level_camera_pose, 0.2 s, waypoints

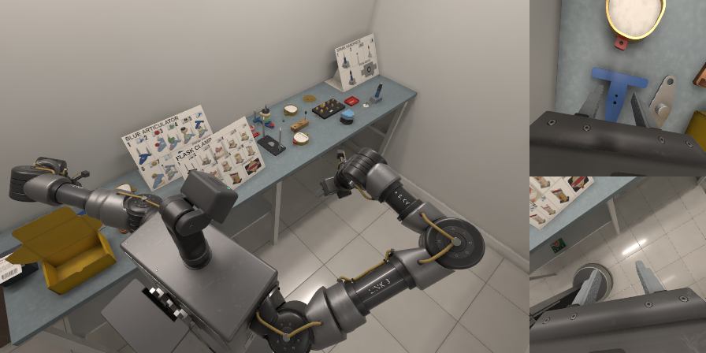R 223 748 575, -14 91 38, 94 0 33, 62. L -822 1045 742, 17 98 13, 61 0 -79, 50. Base. Camera 1102, 0 76 65, 100 0 0
R556687394486591538594500533062 L294761435517598513561500421050 B500500500

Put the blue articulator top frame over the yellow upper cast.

R556687394487591539594500533062 L294764435517598513561500421050
